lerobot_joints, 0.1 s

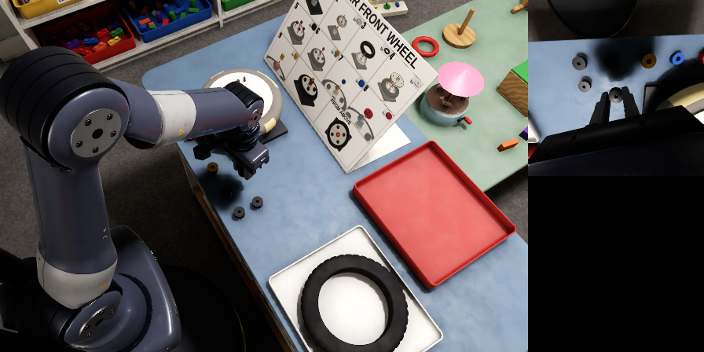R joints -19 30 99 0 52 4, 435 132 60, -1 0 -100, -25 97 1, 24. Torso joints 412. Base. Camera 249 -266 843, 24 41 -88, 86 -51 0
{"j1.pos": -19.2, "j2.pos": 29.9, "j3.pos": 98.9, "j4.pos": 0.5, "j5.pos": 51.5, "j6.pos": 4.2, "grip.pos": 22, "t1.pos": 412.1, "forward.pos": 0.0, "left.pos": 0.0, "turn_left.pos": 0.0}

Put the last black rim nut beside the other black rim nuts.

{"j1.pos": -18.5, "j2.pos": 32.6, "j3.pos": 100.8, "j4.pos": 0.1, "j5.pos": 47.0, "j6.pos": 16.1, "grip.pos": 0, "t1.pos": 412.2, "forward.pos": 0.0, "left.pos": 0.1, "turn_left.pos": 0.0}
